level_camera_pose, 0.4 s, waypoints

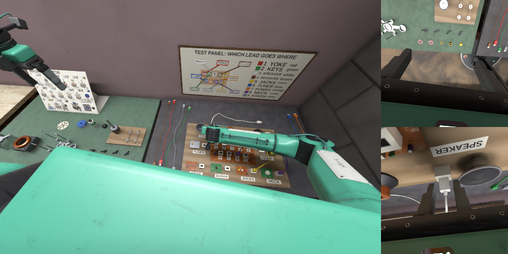R 128 704 431, 7 77 63, -99 1 11, 30. L -503 295 363, 0 100 0, 98 0 -20, 110. Base. Camera 762, 0 85 53, 100 0 0
R532676358507577563401501511030 L374574341500600500598500480110 B500500500

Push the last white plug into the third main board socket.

R533655348508581558400508504030
